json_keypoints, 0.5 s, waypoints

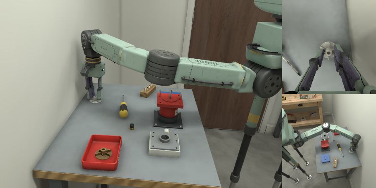R 817 -232 32, 0 0 -100, 91 -41 0, 27. Base. Camera 713 691 473, -10 -90 -43, -100 9 4
{"arm": {"points": [816.3, -232.3, 151.6, 795.0, -222.2, 31.6, 838.1, -241.8, 31.6]}, "base": [0.0, 0.0, 0.000]}

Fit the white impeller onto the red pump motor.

{"arm": {"points": [816.2, -232.5, 151.2, 807.1, -228.1, 31.2, 825.6, -236.5, 31.2]}, "base": [-0.1, 0.1, 0.000]}
